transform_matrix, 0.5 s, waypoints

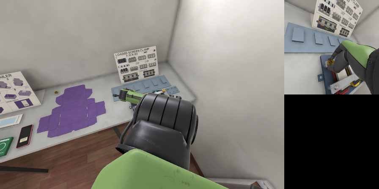R 358 -521 68, -2 -1 -100, 7 -100 1, 9, tips 13 29 124, 15 63 125, 7 44 63, -10 42 56. Base. Head -68 53. Camera 79 -71 815, 22 -56 -80, -93 -37 0
matrix: 0.997 0.073 -0.021 0.358 0.072 -0.997 -0.012 -0.521 -0.022 0.011 -1.000 0.068; gripper: 0.009; thumb: 0.013 0.029 0.124; index: 0.015 0.063 0.125; middle: 0.007 0.044 0.063; ring: -0.010 0.042 0.056
base: 0.000 0.000 0.000
head: -1.191 0.918

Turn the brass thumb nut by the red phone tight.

matrix: 0.992 -0.125 0.002 0.354 -0.125 -0.992 -0.001 -0.520 0.002 0.001 -1.000 0.068; gripper: 0.000; thumb: 0.022 0.064 0.108; index: 0.022 0.029 0.108
head: -1.188 0.918
